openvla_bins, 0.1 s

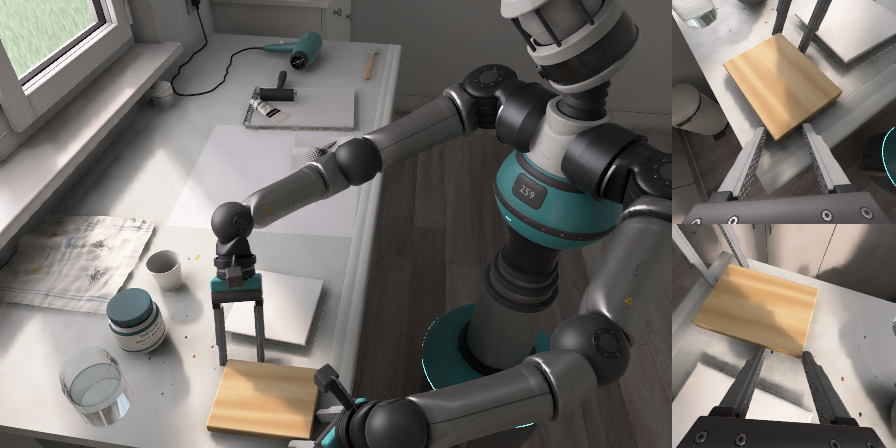R -159 224 855, 5 99 9, -100 6 -8, 51. L -38 311 759, -47 34 82, 63 -52 57, 51. Camera 756, 0 -74 -67

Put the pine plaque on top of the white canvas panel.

128 125 125 128 128 128 157 128 125 125 128 128 128 159
